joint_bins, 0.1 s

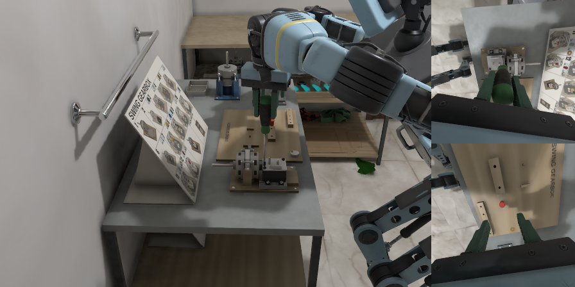R joints 131 59 -84 120 -82 98 -25, 448 -269 126, 1 0 -100, 100 -6 1, 53. L joints 156 22 -102 92 119 -91 137, 503 78 231, -1 0 -100, 94 -34 -1, 31. Torso joints 289. Base. Camera 596 1053 721, 3 -86 -51, -100 -2 -3

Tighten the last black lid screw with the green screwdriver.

128 128 128 128 128 128 128 122 127 128 128 129 127 129 128 0 128 128 128 128
